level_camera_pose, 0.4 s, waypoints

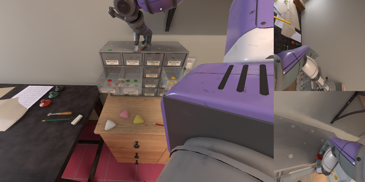R 26 167 497, 2 100 3, 64 -3 77, 11, tips 17 28 106, 18 63 107, 6 44 73, -10 40 65. L -243 -100 57, 46 -10 88, 82 -34 -46, 96, tips 15 12 123, 21 -106 124, 4 -106 125, -13 -107 122. Camera 498, 0 67 74, 100 0 0
R506542374502600503564497577011t500500500i500500500m500500500r500500500 L439475264546490588582466454096t500500500i500500500m500500500r500500500

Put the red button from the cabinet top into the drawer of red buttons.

R506539374502600502564497577000t501504499i501496499m500500496r500500496
